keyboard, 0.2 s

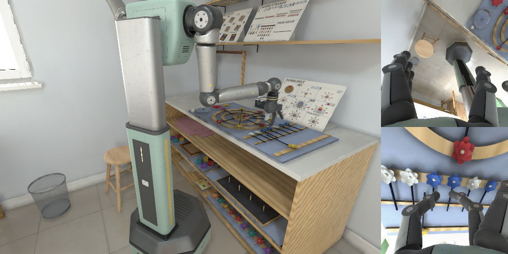R 459 436 1083, 8 99 7, 74 -11 67, 17, tips 0 -19 145, 23 103 129, 0 16 147, -23 100 131. L -224 -7 1562, 0 100 0, 85 0 -53, 126, tips 0 76 145, 23 -74 147, 0 -74 147, -23 -74 147. Base. Camera 1308, -1 38 92, 100 2 0

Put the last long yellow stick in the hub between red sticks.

R> d3 f4 s53 e7 x1
